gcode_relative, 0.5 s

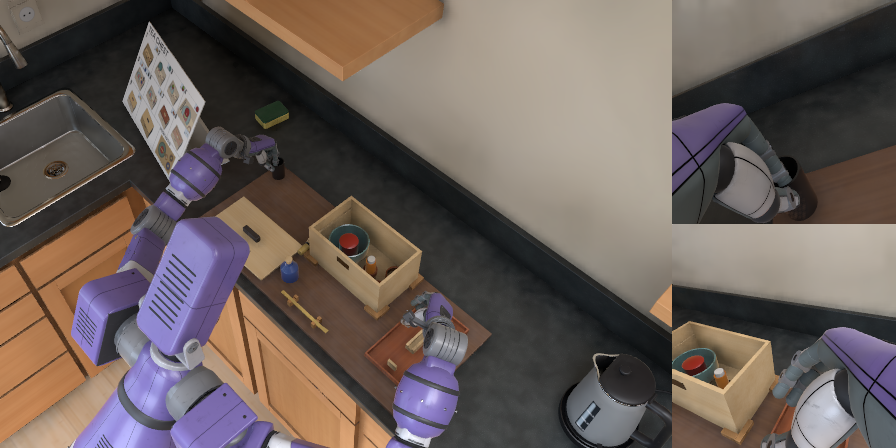R 544 -257 234, -10 58 -81, 98 18 0, 34, tips 15 22 125, 23 71 125, 7 72 125, -10 40 66. L 698 418 68, 17 -18 -97, -97 -18 -14, 0, tips 15 -41 124, 16 -54 125, 6 -44 73, -10 -40 64. Base. Camera -142 -720 1596, 43 44 -79, 72 -69 1

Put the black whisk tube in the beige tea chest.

T1 G91 G1 X0.0 Y0.0 Z0.0 A0.0 B0.0 C0.0 S34.4
T2 G91 G1 X-2.1 Y-59.6 Z45.3 A0.0 B0.0 C-1.3 S0.0
T2 M100 (thumb) 0.1 -0.9 -0.7
T2 M100 (index) 0.5 1.2 -0.7
T2 M100 (middle) 0.0 -0.1 -4.7
T2 M100 (ring) 0.0 -0.6 -4.7
